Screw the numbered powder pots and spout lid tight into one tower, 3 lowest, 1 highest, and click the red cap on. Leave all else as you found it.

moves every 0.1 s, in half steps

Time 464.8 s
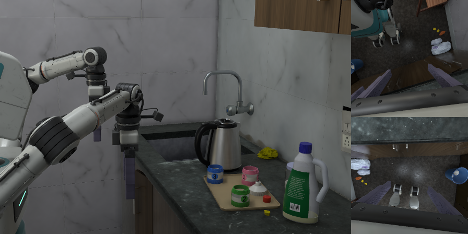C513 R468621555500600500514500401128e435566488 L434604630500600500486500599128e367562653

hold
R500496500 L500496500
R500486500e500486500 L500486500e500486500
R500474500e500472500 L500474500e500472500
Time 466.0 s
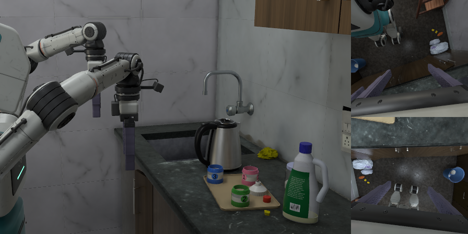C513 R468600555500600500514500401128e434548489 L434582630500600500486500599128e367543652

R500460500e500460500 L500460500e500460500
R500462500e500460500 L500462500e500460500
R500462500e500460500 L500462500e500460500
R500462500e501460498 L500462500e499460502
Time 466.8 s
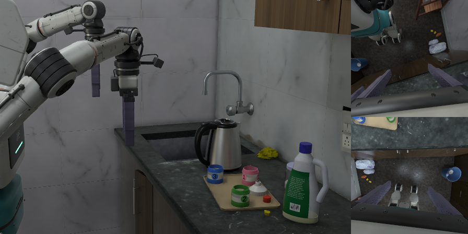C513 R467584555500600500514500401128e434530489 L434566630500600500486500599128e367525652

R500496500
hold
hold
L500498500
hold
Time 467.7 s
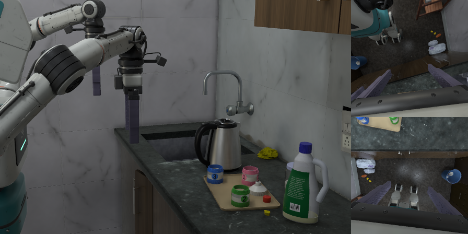C513 R471584560500600500518500402128e439529491 L434566634500600500481500598128e366524653

R503502503 L501502503 B530501542
B536502551
L499500502 B542502559
R501500503 B547503566
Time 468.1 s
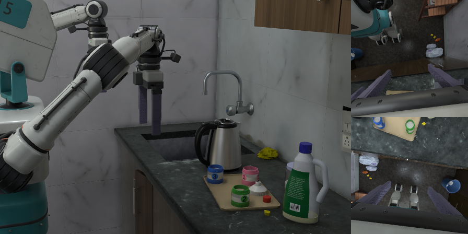C513 R482584582500600500534500406128e461529507 L434566649500600500466500594128e364524657

R501500503 B550503572
B552504576
B554504578
B555504578
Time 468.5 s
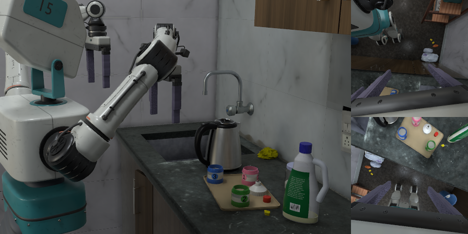C513 R492584616500600500555500416128e488529537 L429566670500600500445500583128e359524661

L499500502 B554504577
B552504574
B549503570
B545503564
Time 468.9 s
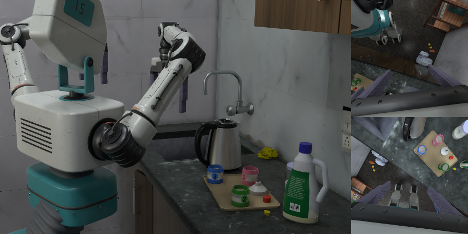C513 R494584646500600499570499429128e507529573 L422566686500600500430500571128e355524664

B540502558
B535501549
L501500498 B528501540
B521501530
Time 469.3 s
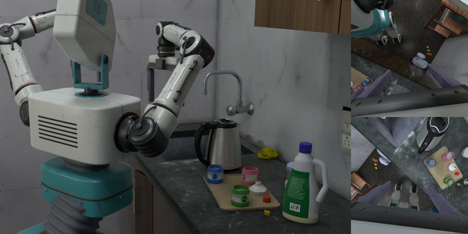C513 R492584669500600499580499440128e516529599 L414566698500600500419500559128e351524665

B513500519
B505500508
R501498496 L501498496
R501498496 L501498498
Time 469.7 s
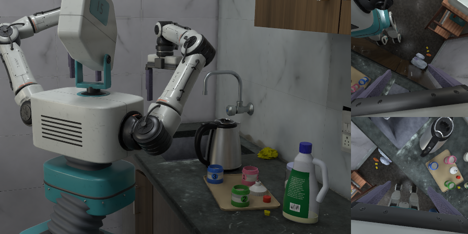C513 R490584674500600500582500443128e517529605 L412566700500600500417500556128e350524665

hold
hold
hold
hold
hold
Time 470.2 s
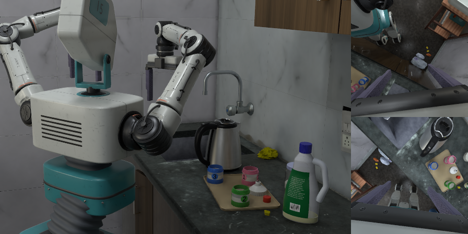C513 R491584673500600500582500443128e517529604 L412566700500600500417500556128e350524665

L499502504
L492508512503504497500
L484520522505508491500e470518496
L479530533509514486500e456526494
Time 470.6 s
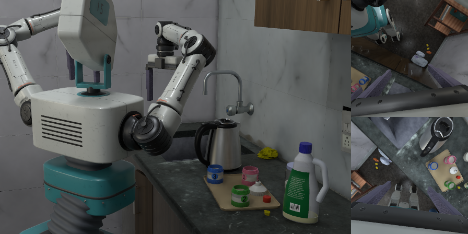C513 R491584673500600500582500443128e517529604 L411568702503600502419502559128e347526665

L474542542512520483500e445538495
L476554549514526482500e438550497
L481564551519532479500e435564500
L495574547523540476500e434576502
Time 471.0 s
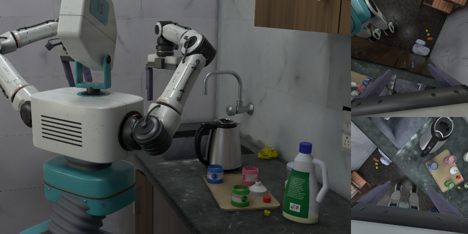C513 R491584673500600500582500443128e517529604 L406582714522597512436505576128e334537665

L513580538527548475500e439590507
L538580525530554474500e450598513
L564576510534560473500e462604519
L588564493538564472500e476602524
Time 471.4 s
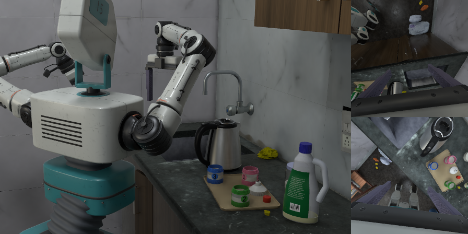C513 R490584673500600500582500443128e517529604 L413597718544588518468496595128e323558668

L608548472541568471500e490600530
L618528454543566470500e500596532
L621510438544562468500
L614494428541558469500e519576533
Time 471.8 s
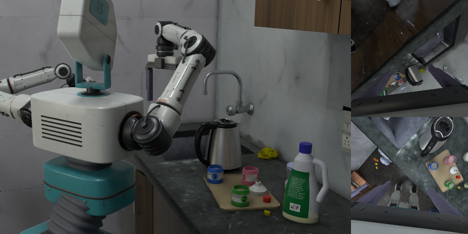C513 R491584673500600500582500443128e517529604 L438604709571569515512467594128e323579674

L598484425536550472500e523562533
L577478430531540476500e521544526
L556480443523530480500
L534486461515520486500
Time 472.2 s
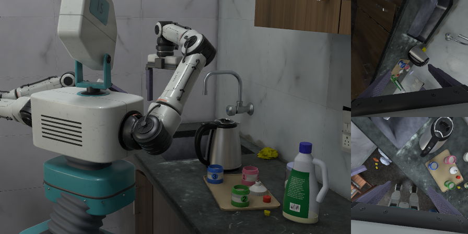C513 R491584673500600500582500443128e517529604 L457600692586551504532441574128e328590680

L515494480
L504498495501502498500
hold
L499500502
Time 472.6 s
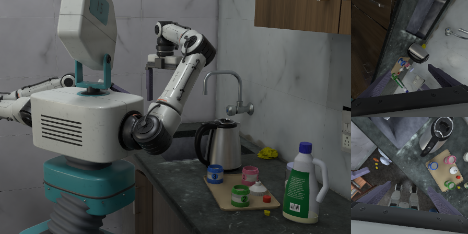C513 R491584673500600500582500443128e517529604 L458600691587549503533439572128e329592681

hold
R506506494500494500460 L507504498504504499460
R520516483500484500460 L518510495513510498460
R540534467500466500460 L535522490527518496460
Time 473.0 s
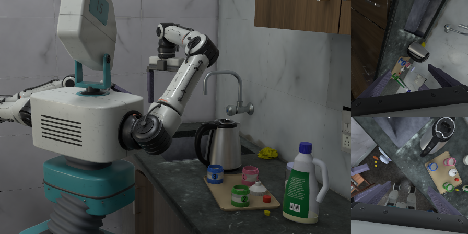C513 R493586671500600500587499451128e520529603 L461601690588548501535433566128e331594683

R560550450499448502500 L554536484542526495500
R573560437499438502500e585532439 L568546478554532495463
R579566433500434500472e583538432 L575550476561532494500e570564529
R579566433500434500500e577546430 L574550473564530496500
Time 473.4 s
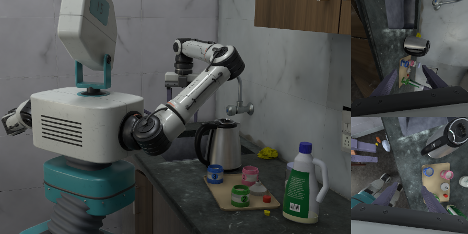C513 R509600657500600501600500496083e538536590 L476611685590544499543413524086e343609689

R579566433500432500500e571552430 L574548473566530496500
R581566432499432497500e563556428 L573550475566528496500
R579566433499432497500e553556427 L573550475566526496500
R579566433498432499500 L574548473566524496500
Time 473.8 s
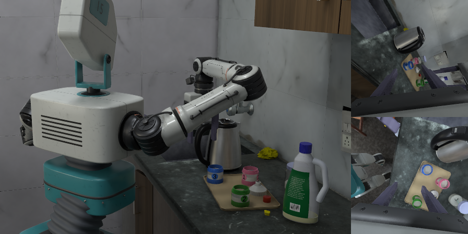C513 R527614643500600501589500546083e552548574 L492622679591541502540413469085e359620691

R579566433500432500500 L573548475568524497500
R579566433500432500500 L571548475570522499500
R579564433499432497500e518552420 L569546474570520499500
R579564433499432497500 L569546476568520499500
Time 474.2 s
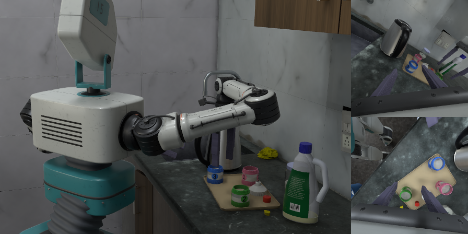C513 R544629628500600500555500584083e559562556 L508633673592538507529442424085e375627691

R575564436501434498500 L569546476568520499500
R567556444501444498500 L569544476568518499500
R547540459498458499500 L564542477565516500500
R526522477498474499500 L550534481554514501500
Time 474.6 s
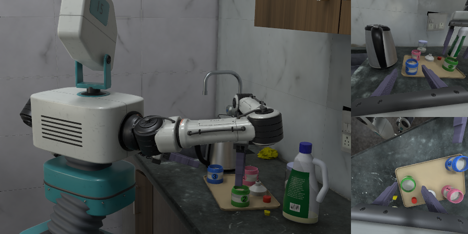C513 R556639617499600500520500598083e559571542 L522642668594533512517486402085e389632688

R511508493 L535522488538508500500
L519512494521504499500
L506506496508502501500
hold
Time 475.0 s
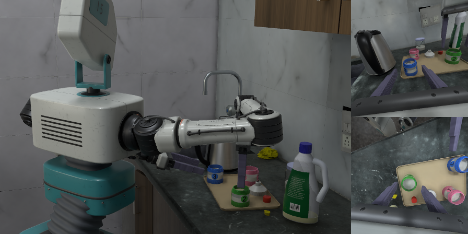C513 R557640617500600500518500598083e559572541 L526645667594531514514500401085e394633687

hold
R498510499 L510504503
R498524499 L520508504
R499542497 L533514502
